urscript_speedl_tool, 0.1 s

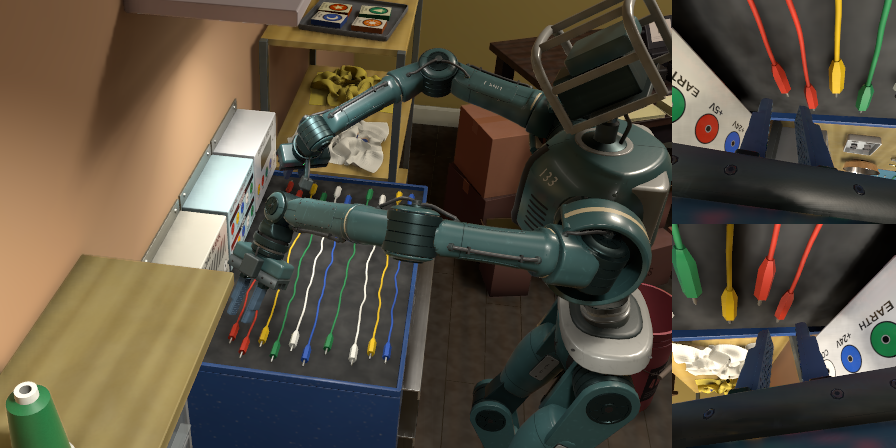R -72 1029 1678, -24 81 54, -95 -7 -32, 24. L -150 1028 1180, -38 82 -43, 81 7 -59, 24. Base. Camera 1082, 1 57 82, 100 -3 0

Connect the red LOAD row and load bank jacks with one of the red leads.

speedl(in_tool([0.031, 0.040, 0.054, 0.00, 0.00, 0.00]), a=5) # right
rq_move(199) # right
speedl(in_tool([0.014, -0.055, 0.060, 0.00, 0.00, 0.00]), a=5) # left
rq_move(199) # left
set_base([0.000, 0.000, 0.00])
